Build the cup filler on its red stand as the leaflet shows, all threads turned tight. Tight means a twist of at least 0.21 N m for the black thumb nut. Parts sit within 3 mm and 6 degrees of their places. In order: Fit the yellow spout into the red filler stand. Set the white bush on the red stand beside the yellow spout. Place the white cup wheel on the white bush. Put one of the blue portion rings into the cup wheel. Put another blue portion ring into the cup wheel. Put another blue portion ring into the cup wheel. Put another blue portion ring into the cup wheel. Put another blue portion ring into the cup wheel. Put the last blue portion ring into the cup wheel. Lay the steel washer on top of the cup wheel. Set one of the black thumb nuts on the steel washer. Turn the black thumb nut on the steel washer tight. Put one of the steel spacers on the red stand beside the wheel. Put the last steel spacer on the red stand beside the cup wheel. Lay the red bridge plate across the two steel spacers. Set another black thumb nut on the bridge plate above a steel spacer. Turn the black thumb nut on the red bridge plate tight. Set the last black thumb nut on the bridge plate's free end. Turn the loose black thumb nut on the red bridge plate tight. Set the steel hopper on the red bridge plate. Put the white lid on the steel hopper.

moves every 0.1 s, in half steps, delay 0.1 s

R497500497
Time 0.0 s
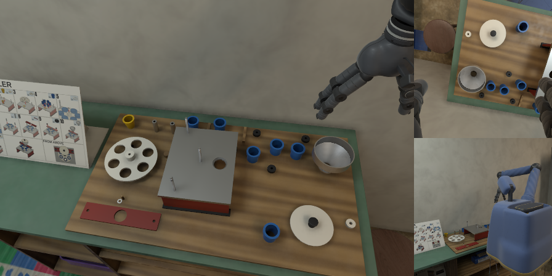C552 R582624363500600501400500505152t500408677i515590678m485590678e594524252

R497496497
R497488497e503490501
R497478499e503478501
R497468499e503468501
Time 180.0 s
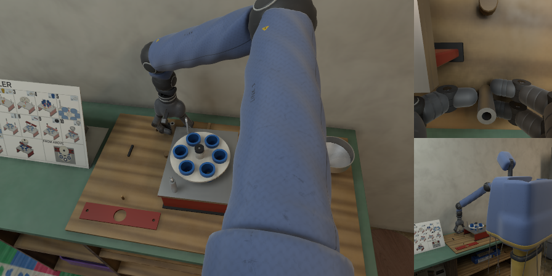C552 R460722431500600501403500523013t500482658i515517660m485518660e530577370

Rt500503500i500495500m500495500
Rt500500501i500498500m500495500
Rt500498500i500501500m500495500
Rm500495500
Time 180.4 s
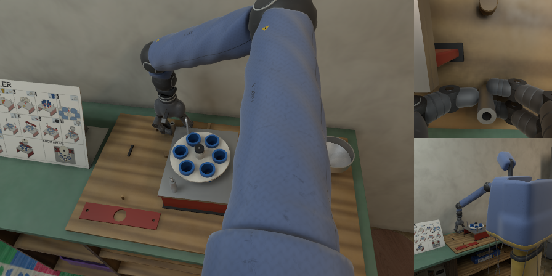C552 R460722431500600501403500523007t500484659i515513660m485513660e530577370

Rt500501499i500499499m500499499
Rt500504498i500497499m500499498
Rm500499498
hold
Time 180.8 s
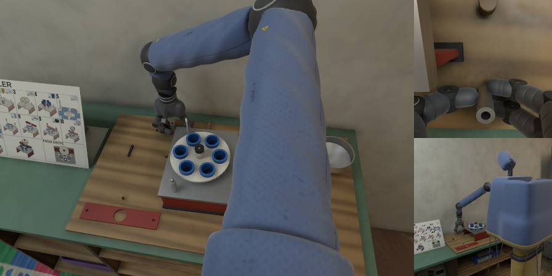C552 R460722431500600501403500523007t500482659i515514660m485511661e530577370

Rt500503499i500497499
R497498499m500498499
R497496499
R497492499t500503499i500497499
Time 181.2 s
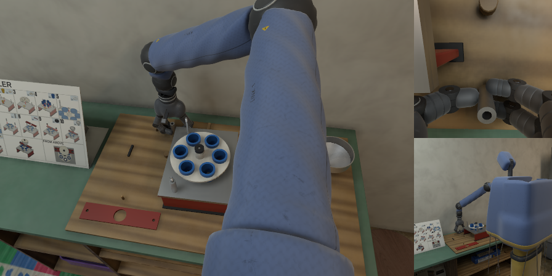C552 R460722431500600501403500523005t500484658i515513660m485511660e530577370

R497486499
R497482499
R499478498
R499474498t500504498m500497499
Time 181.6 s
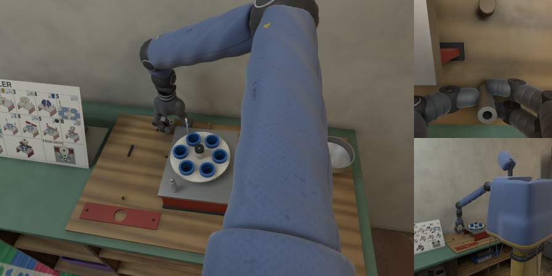C552 R460719431500600501403500523005t500484658i515512660m485511660e531575370

R499460496i500496499
R500448494t500505497i500496498m500496498
R508430487500498500500e518452492
R516418478t500505498i500496498e527438487
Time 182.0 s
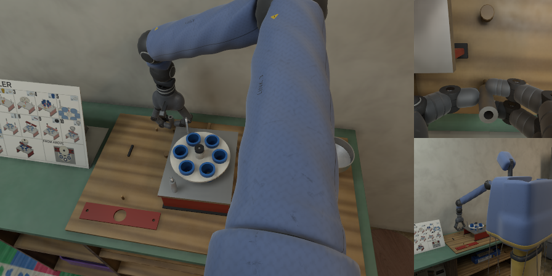C552 R461711431500600501403500523004t500485658i515512660m485511660e534570369

R524408469499496498500e540434481
R529406461497494499500e547436476
R536408455e553432470
R538416450498496501500e556436467
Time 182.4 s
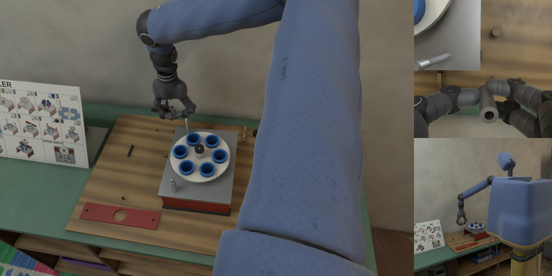C552 R466692425500600501402500520003t500485658i515512660m485511660e543555365

R538428450498494501500
R534446455
R525476467497496499500
R514502479
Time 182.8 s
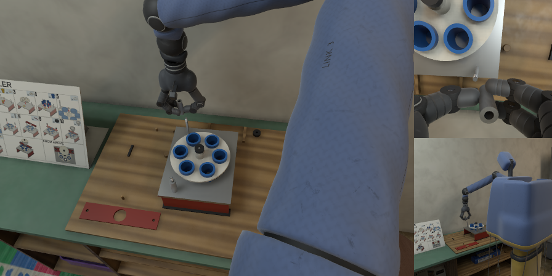C552 R474676415500600501401499517003t500485658i515512660m485511660e556544357

R504510488
hold
hold
hold
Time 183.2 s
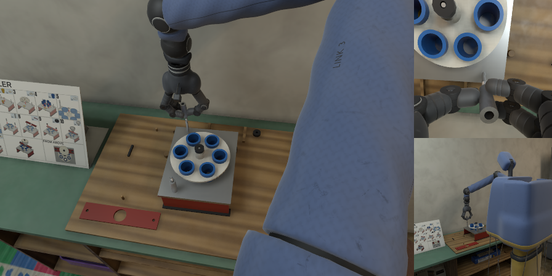C552 R476676412500600500401500515003t500485658i515512660m485511660e558544356

R499502498501500502500
R501506497499500504500
R501508497497500505500
R500508500499500504500
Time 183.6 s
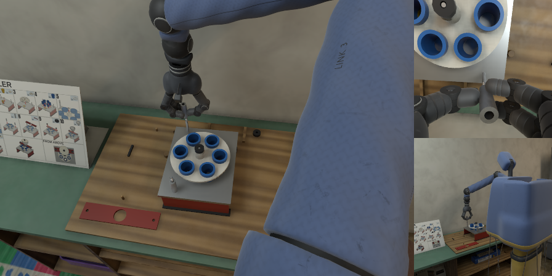C552 R477677412499600500401499515003t500485658i515512660m485511660e559544356

R499508498
R499510496501500502500
R497510497
R497510499
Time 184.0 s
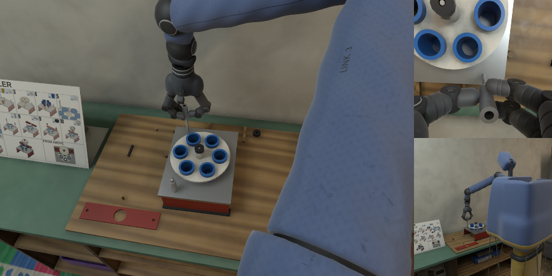C552 R477679412496600500401496515003t500485658i515512660m485511660e561546355

R497512499
R497512499
hold
hold
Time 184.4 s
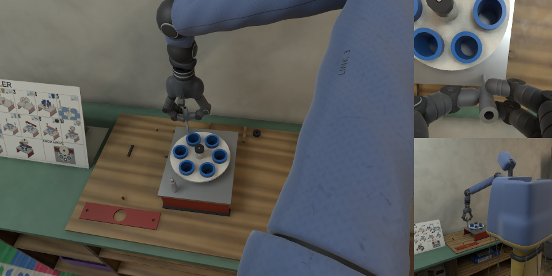C552 R477681412496600500401496515003t500485658i515512660m485511660e561548356

hold
R499512496
R497524497e492512507
R497534499e492514507
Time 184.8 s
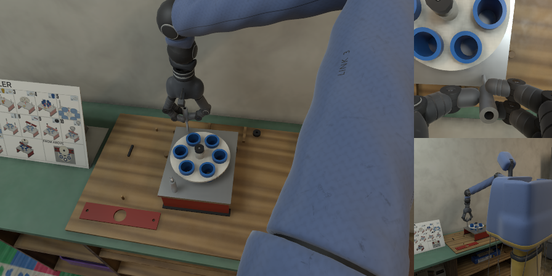C552 R477682412496600500401496515003t500485658i515512660m485511660e561549356

R497536499
R499540498
R499540498
R499538496
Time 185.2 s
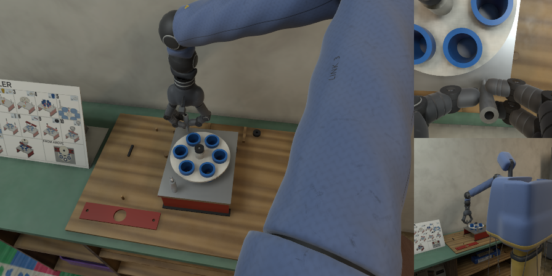C552 R477689412496600500401496515003t500486658i515512660m485511660e560553358

R497530497
R497522499
R499516498
R499508496
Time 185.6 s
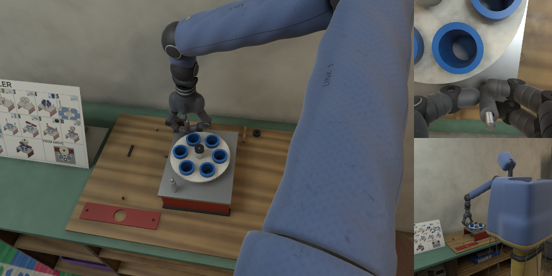C552 R477697412496600500401496515003t500486658i515512660m485511660e559558359

hold
hold
hold
Rt500502499i500498499m500499500
R497496499t500491504i500510504m500510504
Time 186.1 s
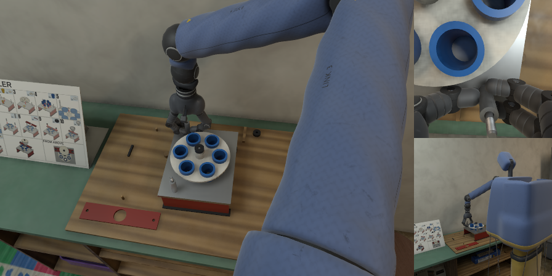C552 R477698412496600500401496515003t500486658i515512660m485511660e559559359

R497490499t500482506i500518507m500522507
R497482499t500477506i500525507m500521507
R499470498t500482503i500521504m500522504e499476496
R499462498t500490501i500513501m500513501
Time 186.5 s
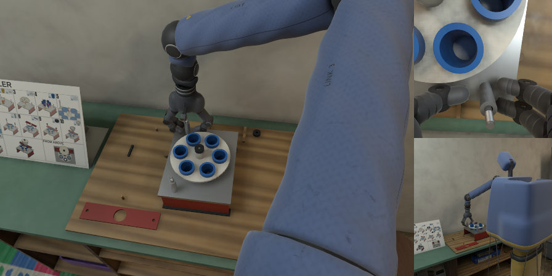C552 R477695412496600500401496515041t500467664i515531667m485530667e560557359

R497454497i500505500m500507500
R497450497500498500500
R493448492500490500500
R484450482499482498500e492460494
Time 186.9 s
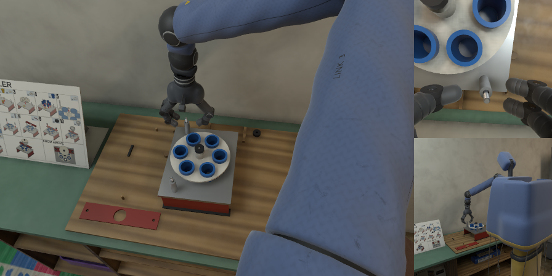C552 R477685412496600500401496514056t500460665i515539668m485539667e561551357

R465460459501472497500t500499501e482460497
R447478435501464497500e477468501
R439500423502460499500t500499501e471484507
R438516421500460500500
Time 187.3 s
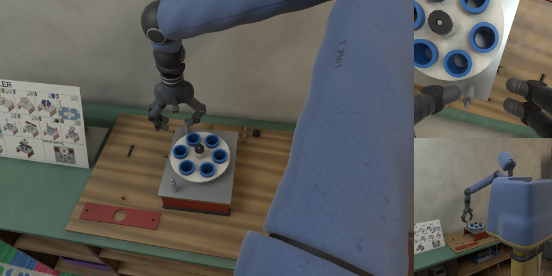C552 R469678402497600501400497491057t500459666i515539668m485539667e558543356

R438528419500458500500
R436534420500458500500
R436536420500460500500e446508522
R438536419502460499500
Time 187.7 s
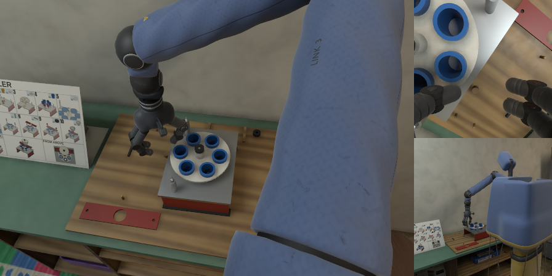C552 R455684385497600500408497461058t500459666i515539668m485539667e550543359

R438534421502460499500
R438536421500460500500
R438536421499460498500e432516522
R438536419499458498500e423514521
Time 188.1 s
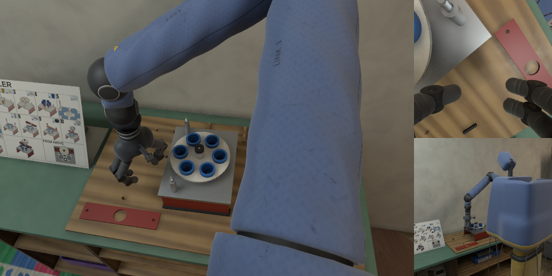C552 R444691370498600501422499438058t500459666i515539668m485539667e537546364

R438536419500458500500e424520519
R438538421500460500500e421524517
R442542424502460499500e419528516
R443544428502460499500e416532513
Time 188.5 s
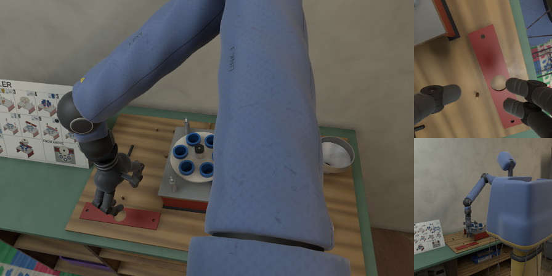C552 R429700351499600501448500415058t500459666i515539668m485539667e518550369

R450544437500460500500e423532508
R460544450500460500500e437530506
R474540466500468500500
R486532482500478500500
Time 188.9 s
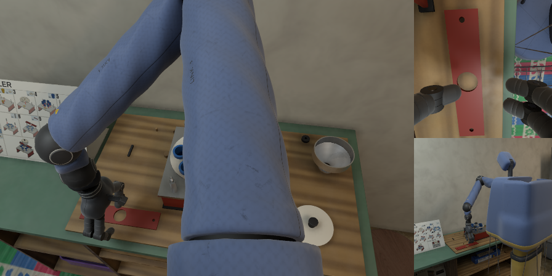C552 R419709339499600501475501403058t500459666i515539668m485539667e500557371

R493520492500488500500
hold
hold
hold
R502520499
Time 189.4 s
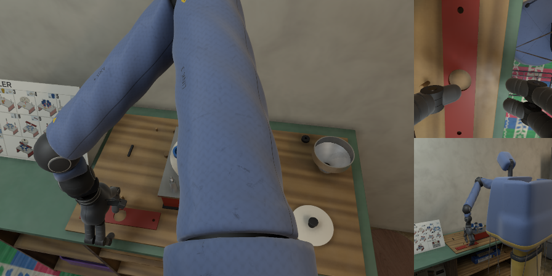C552 R418712337500600501483501401058t500459666i515539668m485539667e496560371

R504540499
R504544499
R505536496e499524503
R509522495
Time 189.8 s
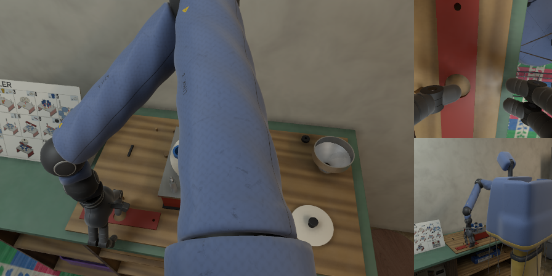C552 R419719338499600501483501402058t500459666i515539668m485539667e497566372

R511508496
R513502496
R515500495
R515500495
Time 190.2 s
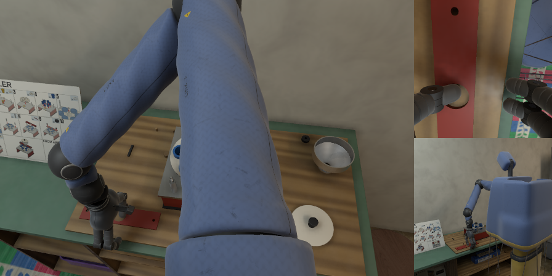C552 R421721337499600501483501402058t500459666i515539668m485539667e498567372

R511500496
R503496497
R496490499
R495480504
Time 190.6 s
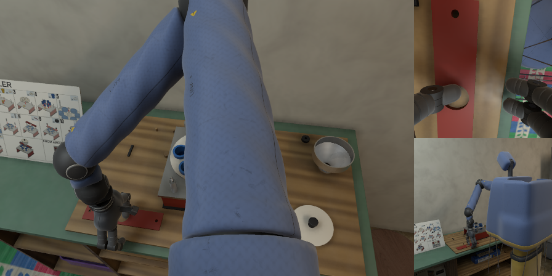C552 R424721337499600501483501401058t500459666i515539668m485539667e500567372

R497474511
R497472528e516466497
R497476541e518468496
R497482541e516476497
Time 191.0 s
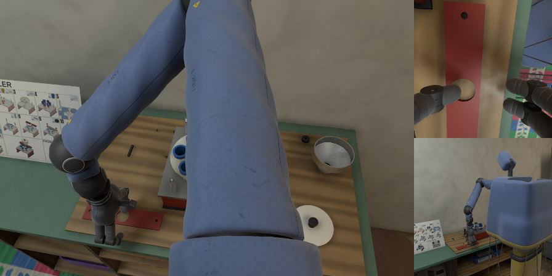C552 R423716340499600501483501402058t500459666i515539668m485539667e502562372

R495486531
R497492516
hold
hold
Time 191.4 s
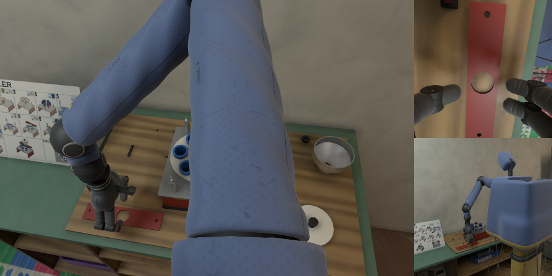C552 R423712347499600501483501402058t500459666i515539668m485539667e504558371

hold
R497516499
R497530499
R495538497
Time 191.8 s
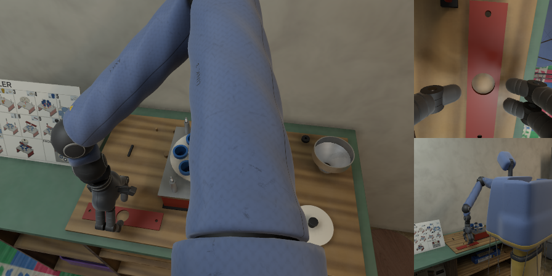C552 R423714347500600501483501402058t500459666i515539668m485539667e504559371

R495536497
R495530497
R497522499
R497512499
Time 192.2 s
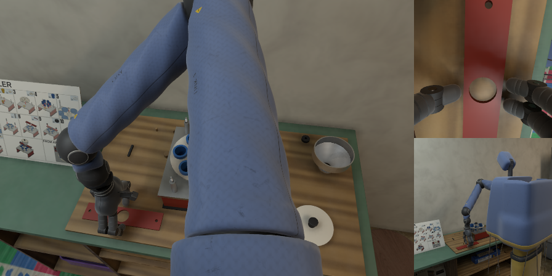C552 R422721347500600501483501402058t500459666i515539668m485539667e502566372

hold
hold
R499508498t500504495i500495493m500495493e496496499
R499512498t500505493e496504499
